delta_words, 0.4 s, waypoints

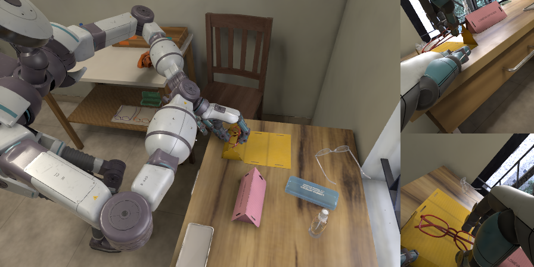R 57 720 670, 22 97 -13, 95 -24 -22, 36, tips 22 29 153, 30 85 155, 6 86 155. L -68 838 805, 7 95 -31, -75 26 61, 35, tips 73 -128 91, 37 -177 119, 6 -189 126. Base. Camera 1548, -7 71 70, 100 10 0

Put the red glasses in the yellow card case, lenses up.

R left 1 down 14 tipaway 1 close 15t501505499i500496499m500498499 L left 2 down 10 away 2 tipaway 2 ccw 1 tipleft 3 close 15t500500500i500501500m495517516
